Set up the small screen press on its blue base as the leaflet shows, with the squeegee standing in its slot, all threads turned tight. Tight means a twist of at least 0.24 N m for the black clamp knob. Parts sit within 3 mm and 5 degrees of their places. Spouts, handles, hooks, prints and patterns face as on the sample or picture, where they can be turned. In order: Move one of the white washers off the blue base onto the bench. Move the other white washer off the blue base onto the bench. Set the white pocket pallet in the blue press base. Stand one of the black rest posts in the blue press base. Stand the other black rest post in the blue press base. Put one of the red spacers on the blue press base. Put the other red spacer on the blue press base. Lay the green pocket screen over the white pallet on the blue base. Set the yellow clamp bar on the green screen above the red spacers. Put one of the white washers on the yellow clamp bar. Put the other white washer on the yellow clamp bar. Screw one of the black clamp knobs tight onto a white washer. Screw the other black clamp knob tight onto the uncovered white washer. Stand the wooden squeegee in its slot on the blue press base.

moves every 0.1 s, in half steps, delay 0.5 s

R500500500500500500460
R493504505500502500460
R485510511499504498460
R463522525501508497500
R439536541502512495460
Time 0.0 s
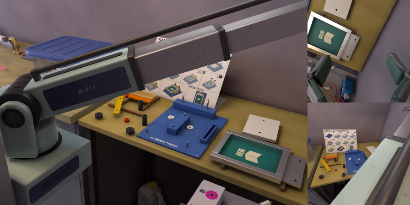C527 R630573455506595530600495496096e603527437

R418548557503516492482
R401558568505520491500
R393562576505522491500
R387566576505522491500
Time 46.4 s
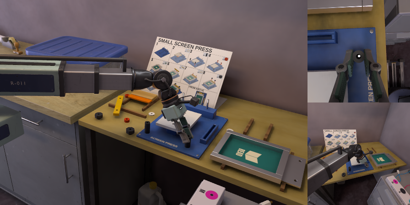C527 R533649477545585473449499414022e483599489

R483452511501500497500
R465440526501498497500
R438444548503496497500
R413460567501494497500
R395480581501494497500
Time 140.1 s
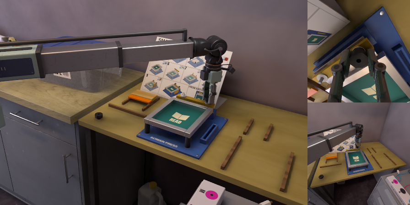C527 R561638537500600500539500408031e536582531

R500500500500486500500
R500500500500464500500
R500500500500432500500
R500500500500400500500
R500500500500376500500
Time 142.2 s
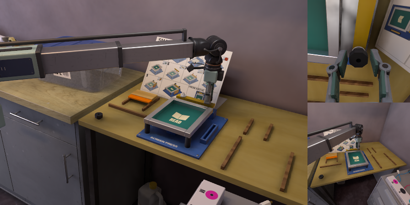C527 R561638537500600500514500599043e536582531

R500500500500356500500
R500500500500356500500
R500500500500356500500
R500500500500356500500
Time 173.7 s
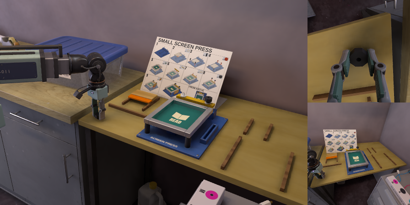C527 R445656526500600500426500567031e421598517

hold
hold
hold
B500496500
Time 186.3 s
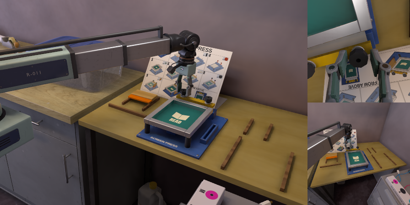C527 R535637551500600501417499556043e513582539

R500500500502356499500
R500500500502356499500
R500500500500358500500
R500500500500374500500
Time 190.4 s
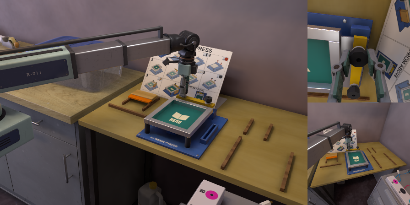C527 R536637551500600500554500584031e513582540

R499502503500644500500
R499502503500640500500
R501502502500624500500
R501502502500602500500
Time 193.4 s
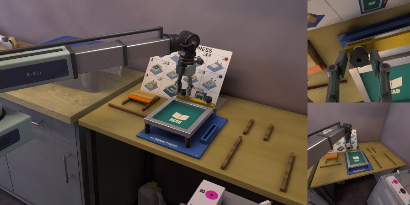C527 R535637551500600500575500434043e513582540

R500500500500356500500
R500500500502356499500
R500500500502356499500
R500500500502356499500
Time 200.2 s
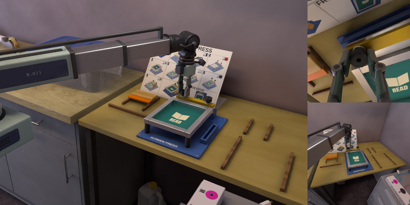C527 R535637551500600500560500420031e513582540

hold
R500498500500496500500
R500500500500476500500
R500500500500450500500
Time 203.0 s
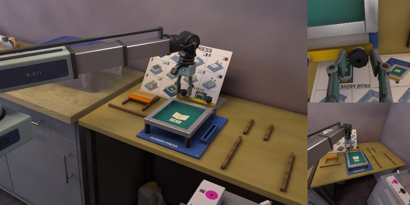C527 R535638551499600500408499539043e513582540

R500500500502356499500
R500500500500360500500
R500500500500374500500
R500500500500398500500
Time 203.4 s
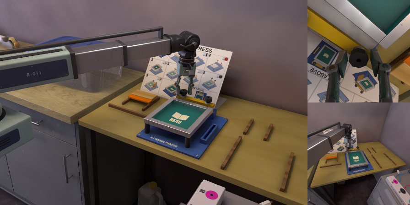C527 R535638551499600500407499463043e514582540

R500500500502432499500
hold
hold
R500500500500496500460
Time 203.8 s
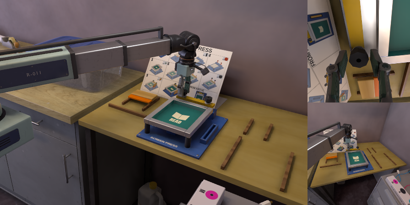C527 R535638551499600500450500413043e513582540

R500500500500500500460
R500500500500500500460
R500500500500500500490
R500500500500504500490
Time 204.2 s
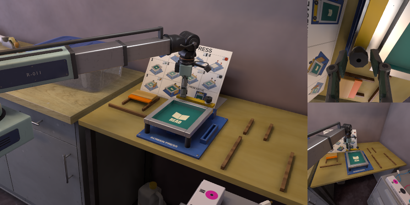C527 R535638551499600501486500401043e513582539

R500500500500524500490
R500500500500550500500
R500500500498586501500
R500500500498614501500
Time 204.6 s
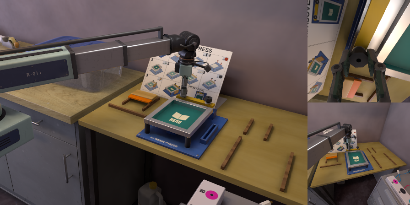C527 R535637551499600500486500401031e513582539

R500500500498632501500
R500500500498640501500
R500500500498642501500
R500500500498644501500
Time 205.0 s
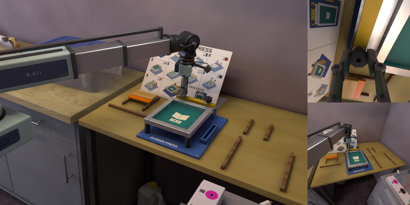C527 R535637551500600501465500406031e513582539

R500500500499644503500
R500500500499644503500
R500500500499644503500
R500500500499644503500
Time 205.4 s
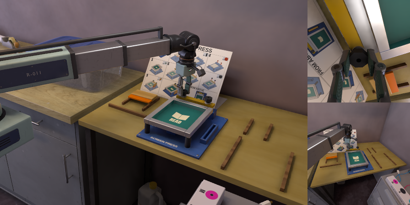C527 R535638551500600501412500453031e513582539

R500500500499646503500
R500500500501646502500
R500500500501646502500
R500500500501644502500
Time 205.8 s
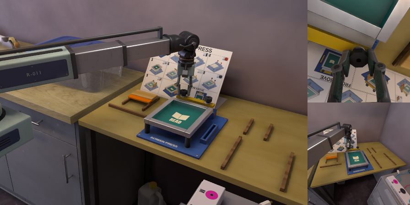C527 R535638551501600500404500528031e513582540

R498500501501644502500
R498500501501644502500
R498500501501644502500
R498500501501644502500
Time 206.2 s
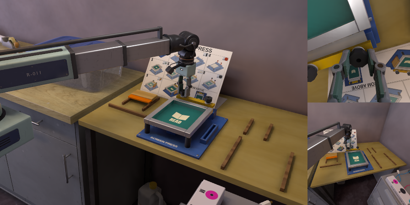C527 R535638551501600500444500583031e513582540

R498500501503644501500
R500500500503644501500
R498500501503644501500
R498500501503646501500
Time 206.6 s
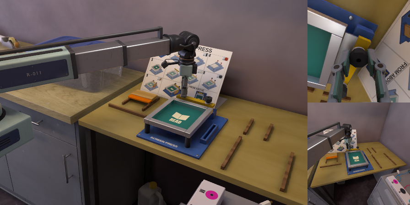C527 R535638551500600499527501596031e513582540

R498500501502646499500
R498500501502646499500
R498500501502644499500
R500502500502640499500
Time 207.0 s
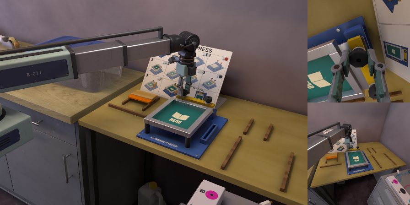C527 R535638551500600499587501550031e513582540

R500500500500624500500
R500500500500602500500
R500500500500568500500
hold
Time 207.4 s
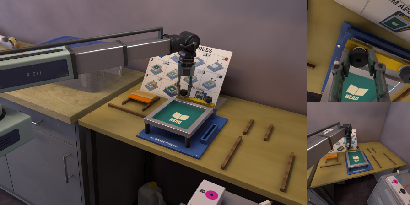C527 R535638551499600500596501474031e513582540

hold
hold
hold
hold
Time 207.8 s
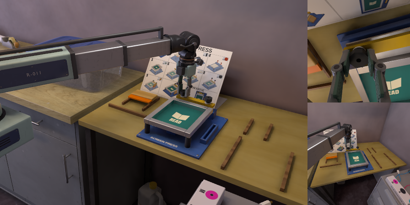C527 R535638551499600500565501424031e514582540

R500500500500500500512
hold
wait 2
R501500502500496500500
R501500502500476500500
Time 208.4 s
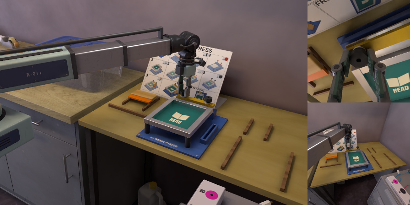C527 R535638551499600500560501420031e513582540

R500500500500450500500
R500500500500414500500
R500500500502386499500
R500500500502368499500
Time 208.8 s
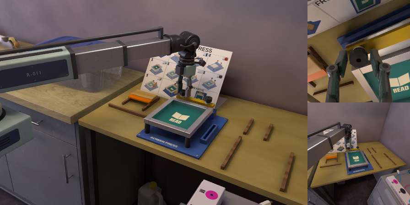C527 R535638551499600500560501420043e514582540

R500500500502360499500
R500500500500358500500
R500500500500356500500
R500500500500356500500
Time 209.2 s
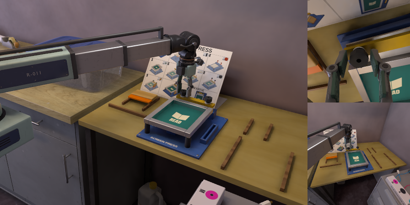C527 R535638551499600500575501434043e514582540

R500500500502356499500
R500500500502356499500
R500500500502356499500
R500500500500356500500
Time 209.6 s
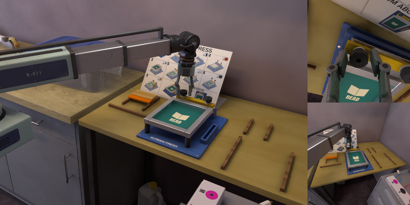C527 R535638551499600500600501501043e513582540

R500500500500356500500
R500500500500356500500
R500500500500354500500
R500500500502354499500
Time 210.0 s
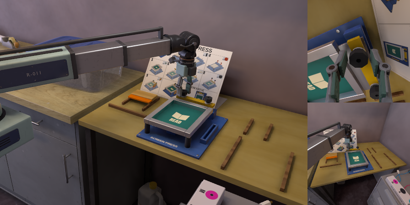C527 R535638551500600500563500577043e513582540

R500500500502356499500
R500500500502356499500
R500500500500356500500
R500500500500356500500
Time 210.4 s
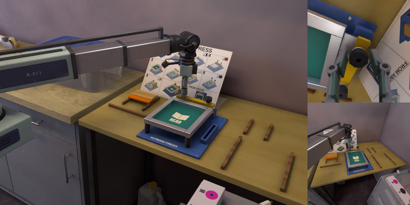C527 R535638551499600500491500600043e514582540

R500500500500356500500
R500500500502356499500
R500500500502356499500
R500500500502356499500
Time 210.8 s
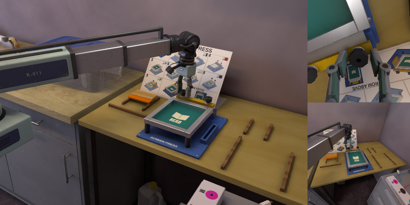C527 R535638551499600501423499564043e513582539

R500500500499356498500
R500500500499354498500
R500500500500358500500
R500500500500374500500
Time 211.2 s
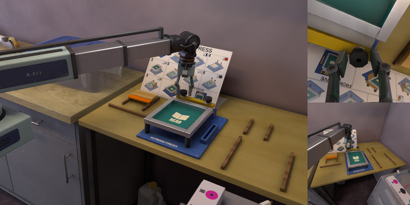C527 R535638551499600500400499492043e514582540

R500500500500398500500
R500502500502434499500
R498500501502464499500
hold
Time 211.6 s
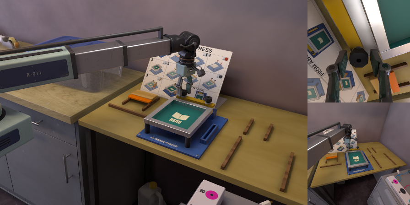C527 R535638551500600500435500424043e513582540

R500500500500496500460
R500500500500500500460
R500500500500500500460
R500500500
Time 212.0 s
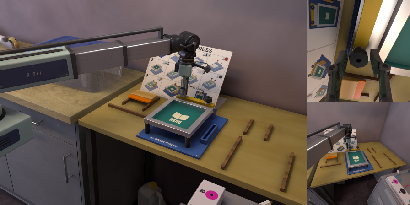C527 R535638551500600500482500402043e513582540

R500500500500500500468
hold
R500500500500504500500
R500500500500524500500
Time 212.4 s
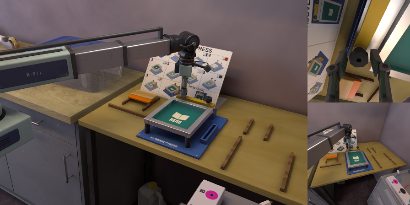C527 R535638551500600500486500401037e513582540

R500500500500550500500
R500500500500584500500
R500500500500612500500
R500500500500630500500
R500500500500638500500
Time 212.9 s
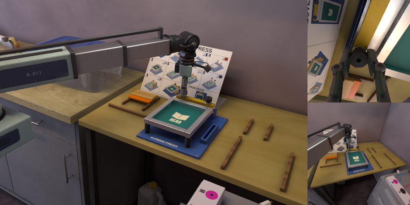C527 R535638551500600500485500401031e513582540

R500500500498640501500
R500500500499642503500
R500500500501642502500
R500500500501642502500
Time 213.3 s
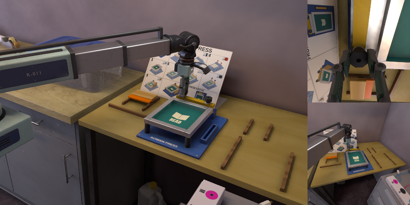C527 R535638551500600500444500417031e513582540

R500500500501642502500
R500500500501642502500
R500500500501642502500
R500500500501642502500
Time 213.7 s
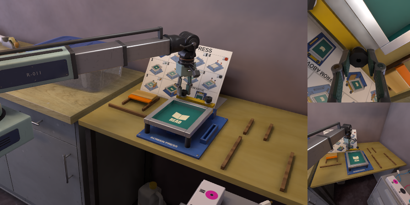C527 R535638551500600500405500469031e513582540

R500500500501642502500
R500500500501644502500
R498500501501644502500
R498500501501642502500
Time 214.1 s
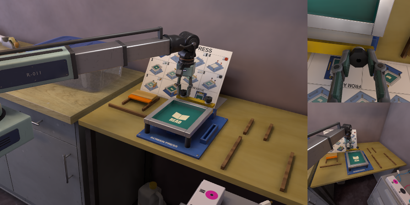C527 R535638551500600500415500552031e513583540

R498502501501642502500
R498502501501642502500
R498502501501642502500
R498502501501642502500
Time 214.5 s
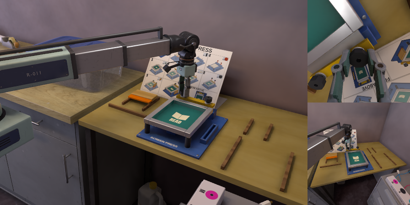C527 R535638551500600500475500597031e513583540

R498502501501642502500
R498502501501642502500
R498502501500642500500
R498502501500644500500
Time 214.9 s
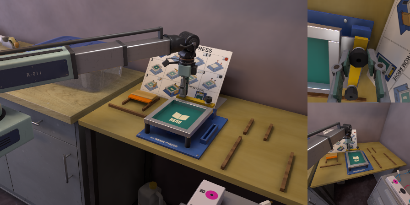C527 R535638551500600500549500587031e513583540

R498502501500644500500
R500502500500640500500
R500502500500622500500
R500502500500600500500
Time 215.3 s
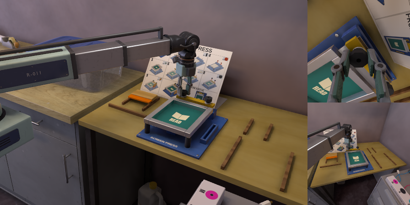C527 R535638551500600500596500528031e513583540

R500502500500566500500
hold
hold
hold
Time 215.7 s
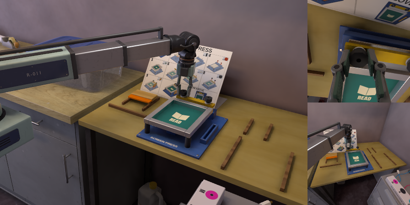C527 R535638551500600500589500454031e513583540

hold
hold
R500500500500500500512
hold
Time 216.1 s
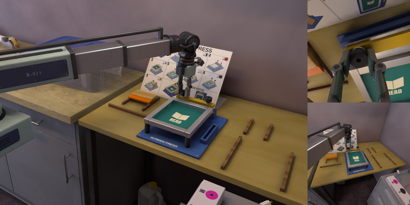C527 R535638551500600500567500426031e513583540

hold
hold
hold
hold
R501500502500486500500
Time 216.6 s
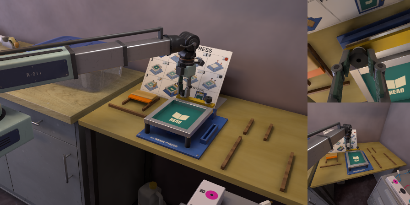C527 R535638551500600500566500425031e513583540

R501500502500464500500
R500500500500432500500
R500500500500400500500
R500500500502376499500
R500500500502364499500
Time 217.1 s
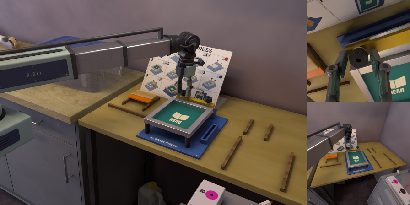C527 R535638551500600500567500426043e513583540

R500500500502358499500
R500500500500358500500
R500500500500356500500
R500500500500356500500
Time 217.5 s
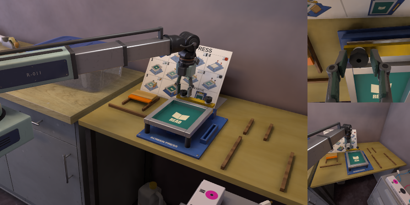C527 R535638551500600500589500454043e513583540

R500500500500356500500
R500500500500356500500
R500500500500356500500
R500500500500356500500
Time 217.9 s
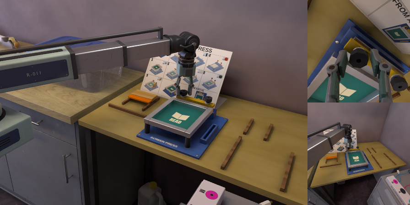C527 R535638551500600500596500528043e513583540

R500500500500356500500
R500500500502356499500
R500502500502356499500
R500502500502356499500
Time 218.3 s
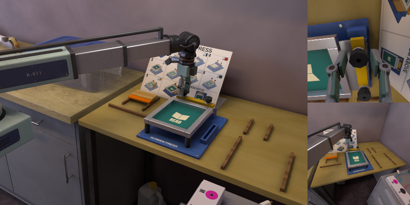C527 R535638551500600500540500591043e513583540

R500500500500356500500
R500500500500356500500
R500500500500366500500
R500500500500384500500
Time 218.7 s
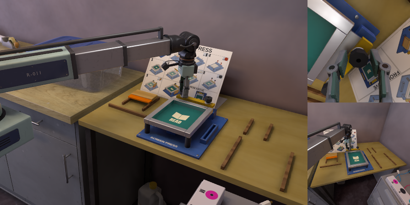C527 R535638551500600500465500594043e513583540

R500500500500416500500
R500500500500450500500
hold
hold
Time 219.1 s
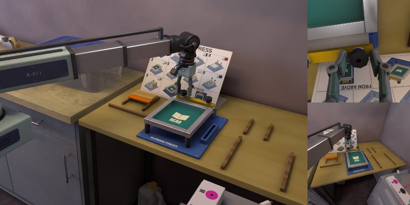C527 R535638551499600500410499543043e513583540

R500500500500498500460
R500500500500500500460
R500500500500500500460
hold
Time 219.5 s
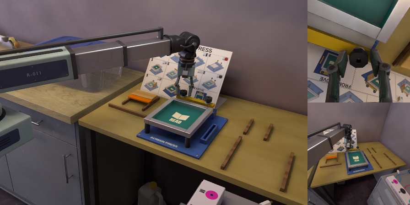C527 R535638551499600500400499507043e514583540

R500500500500500500468
hold
R500500500500520500500
R500500500500558500500
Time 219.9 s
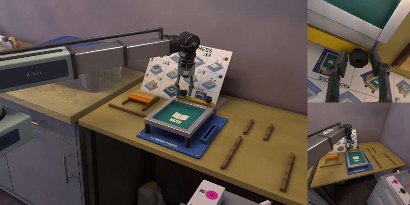C527 R535638551499600500400499506031e514583540

R500500500500594500500
R500500500500616500500
R500500500500624500500
R500500500500626500500
R500500500500608500500
